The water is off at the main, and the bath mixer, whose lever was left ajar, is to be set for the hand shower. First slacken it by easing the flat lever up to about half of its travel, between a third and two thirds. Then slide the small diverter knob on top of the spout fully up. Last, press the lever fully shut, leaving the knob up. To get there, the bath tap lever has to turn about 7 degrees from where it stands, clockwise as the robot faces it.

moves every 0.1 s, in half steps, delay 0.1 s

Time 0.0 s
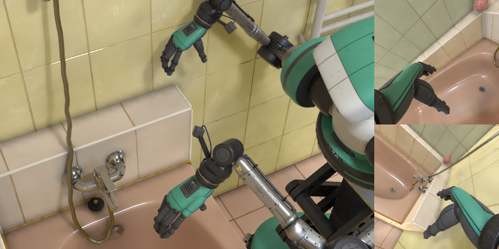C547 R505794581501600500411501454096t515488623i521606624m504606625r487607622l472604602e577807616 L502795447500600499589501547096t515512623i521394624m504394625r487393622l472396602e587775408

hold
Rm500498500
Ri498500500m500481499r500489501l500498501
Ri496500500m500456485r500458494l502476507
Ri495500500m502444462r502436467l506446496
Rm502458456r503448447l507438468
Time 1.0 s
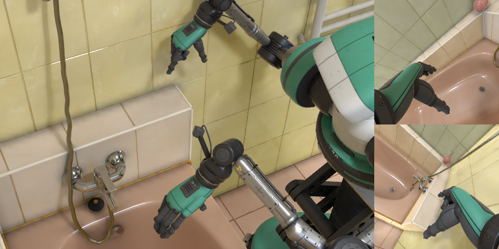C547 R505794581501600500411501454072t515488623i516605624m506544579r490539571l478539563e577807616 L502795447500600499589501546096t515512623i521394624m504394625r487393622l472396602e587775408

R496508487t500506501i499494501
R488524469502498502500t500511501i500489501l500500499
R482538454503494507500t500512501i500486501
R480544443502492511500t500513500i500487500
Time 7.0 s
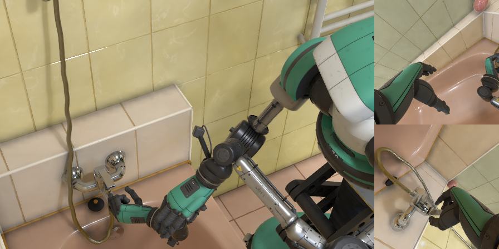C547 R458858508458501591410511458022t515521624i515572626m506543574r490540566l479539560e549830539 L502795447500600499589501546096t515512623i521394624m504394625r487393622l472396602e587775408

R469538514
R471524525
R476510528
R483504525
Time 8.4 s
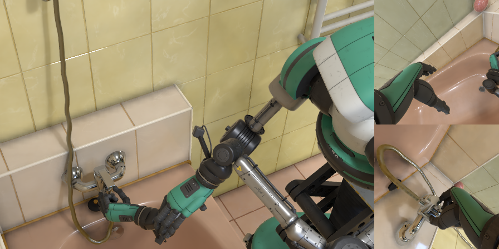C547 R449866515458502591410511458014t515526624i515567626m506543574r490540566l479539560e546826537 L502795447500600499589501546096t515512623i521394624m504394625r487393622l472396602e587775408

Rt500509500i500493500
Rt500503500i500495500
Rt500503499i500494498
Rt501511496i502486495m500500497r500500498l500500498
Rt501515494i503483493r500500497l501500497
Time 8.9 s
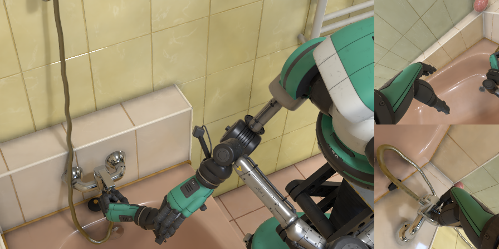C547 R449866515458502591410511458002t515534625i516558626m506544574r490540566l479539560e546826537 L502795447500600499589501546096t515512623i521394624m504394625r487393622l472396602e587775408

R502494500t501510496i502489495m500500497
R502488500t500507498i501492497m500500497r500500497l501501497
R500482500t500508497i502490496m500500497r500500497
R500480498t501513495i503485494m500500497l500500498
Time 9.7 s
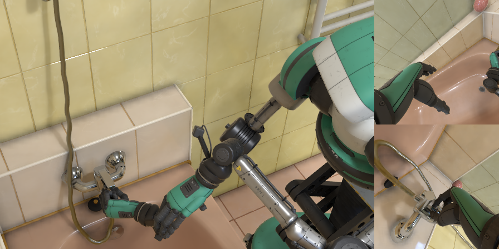C547 R449862515458502591410511458000t519536623i520557626m506544567r490540559l479540553e546827539 L502795447500600499589501546096t515512623i521394624m504394625r487393622l472396602e587775408

Rt499524490i503474487m500500497r500501498
Rt500525489i505472486m500501498r500501498l500501499
R502492498t500524490i504474487l500501499
R500488498t500522491i505475488m500501499r500501499
R500486498t499521491i504476488r499502499
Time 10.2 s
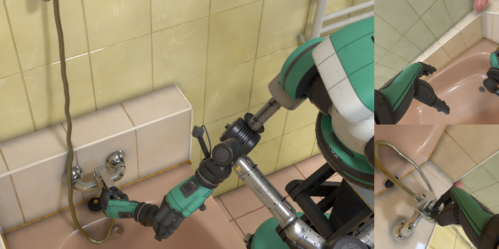C547 R449862516458502591410511458000t517536623i517556625m506545563r490542556l478541551e546827540 L502795447500600499589500546096t515512623i521394624m504394625r487393622l472396602e587775408

Rt499520492i504477489
Ri504478490
R503488496t498519492
Ri504479490
Rt497514495i503484493
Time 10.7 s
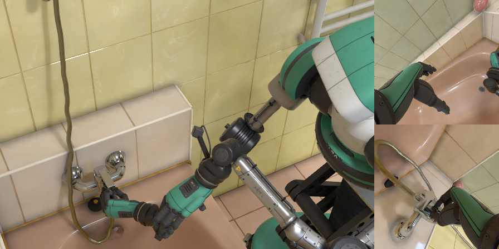C547 R449862516458502591410511458000t519536623i516556625m506545563r489543556l478542551e546827540 L502795447500600499589500546096t515512623i521394624m504394625r487393622l472396602e587775408

R502496498t499505499i501494498
R502504498t500499500i500501500
Rt500499500
R502504498t500499500i500502500
R502504498t500498500i500502500
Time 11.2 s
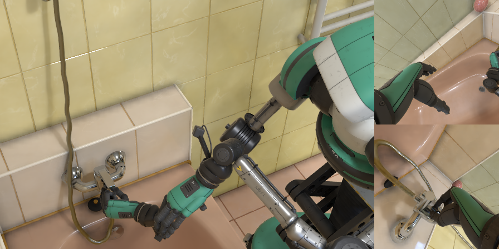C547 R449862515458501591410510458003t519534624i516558625m506545563r489543556l478542551e546827539 L503795447500600499589501546096t515512623i521394624m504394625r487393622l472396602e587775408

R505504495t499495500i499507500m500500502r500499501l500499501
R509502483t498488500i499512500r500499502
R514498470t497490500i499511500m500499507r500498506l501498505
R520490457m500497506r500499504l501499503
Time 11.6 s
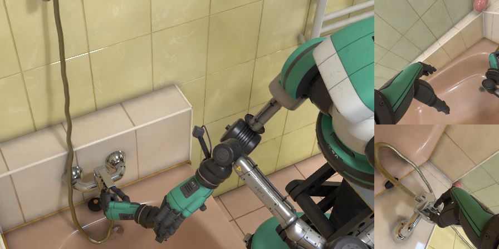C547 R450862514457502590410511458011t518528624i516564625m507545564r490542557l478541552e546827537 L502795447500600499589500546096t515512623i521394624m504394625r487393622l472396602e587775408

R524482452t498498500i500503500m500499508r501497504l501499506
R520462461m500500502r500499505
R513440474m500501503l501499504
R506424491m500500502l500500502
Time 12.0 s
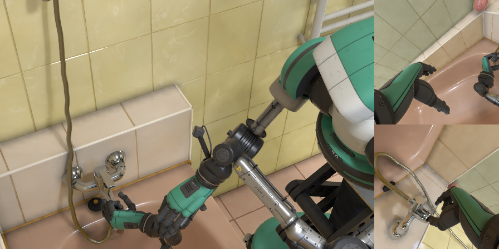C547 R454858504457502590410511457021t516522624i515572625m507543572r490539562l478539557e547826533 L502795447500600499589500546096t515512623i521394624m504394625r487393622l472396602e587775408

R502418500m500500502
R505432515m500500502r500500501
R513456529e498510542
R520482532
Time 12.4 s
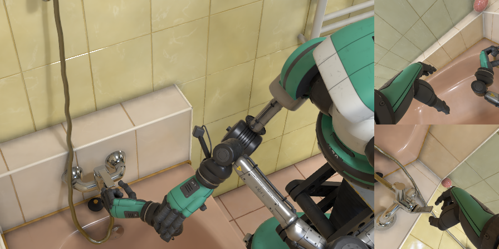C547 R455842504457502590410511457021t515522624i515572625m507543574r490540565l478539559e547827538 L502795447500600499589501546096t515512623i521394624m504394625r487393622l472396602e587775408

R522498525
R515514515
R507524507
R502530498
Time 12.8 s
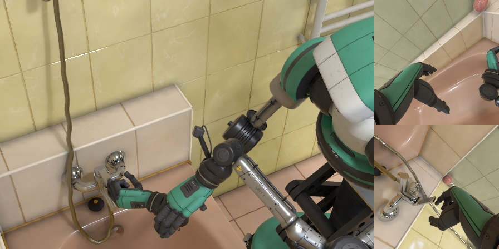C547 R459841510458502591410511458021t515522624i515572625m507543575r490540566l478539560e548830545 L503795447500600499589501546096t515512623i521394624m504394625r487393622l472396602e587775408

R503534496
R503534496
R500532498
R500526500
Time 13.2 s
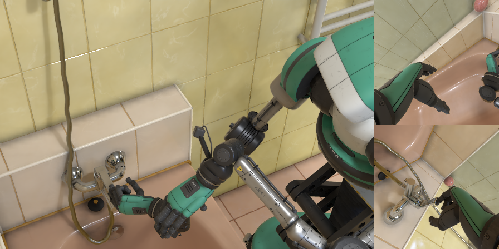C547 R460847509457502590410510457021t515522624i515572625m507543575r490540566l478539560e549830544 L503795447500600499589501546096t515512623i521394624m504394625r487393622l472396602e587775408

R500518500
R500516502
R500516502
hold
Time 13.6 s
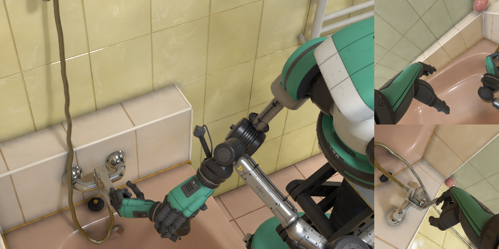C547 R460850508457502590410509457021t515522624i514572625m507543575r490540566l478539560e550830542 L503795447500600499589501546096t515512623i521394624m504394625r487393622l472396602e587775408

hold
R500502502i502500500
R502488500
R509474485
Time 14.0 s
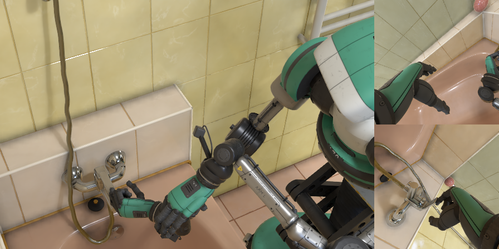C547 R460849508457502590410509457021t515522624i514573625m507543575r490540566l478539560e550830542 L503795447500600499589501546096t515512623i521394624m504394625r487393622l472396602e587775408

R518464469
R530464449
R538470440i499500500
R536480442 L500500500
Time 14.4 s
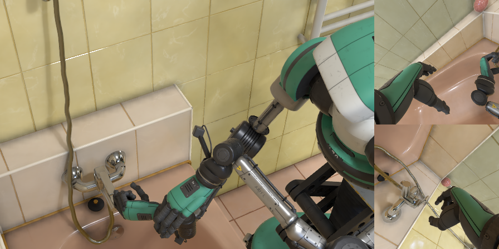C547 R465843500458502591410510458021t515522624i516572625m507543575r490540566l478539560e550830539 L503795447500600499589501546096t515512623i521394624m504394625r487393622l472396602e587775408

R529488455
R517492475
hold
R500500500
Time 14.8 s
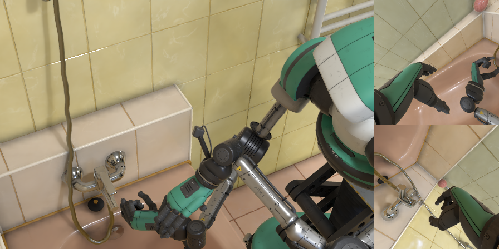C547 R470840492458502591410511458021t515522624i515573625m507543575r490540566l478539560e552829532 L502795447500600499589501546096t515512623i521394624m504394625r487393622l472396602e587775408

hold
hold
hold
hold
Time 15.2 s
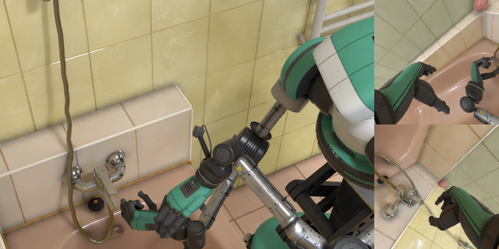C547 R470840492458502591410511458021t515522624i515573625m507543575r490540566l478539560e552829532 L502795447500600499589501546096t515512623i521394624m504394625r487393622l472396602e587775408

hold
hold
hold
hold
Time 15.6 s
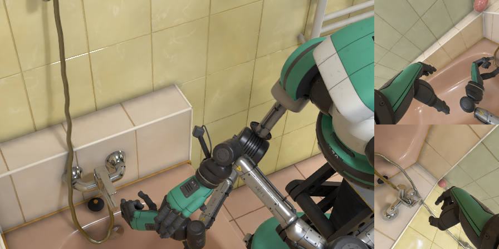C547 R470840492458502591410511458021t515522624i515573625m507543575r490540566l478539560e552829532 L502795447500600499589501546096t515512623i521394624m504394625r487393622l472396602e587775408

done
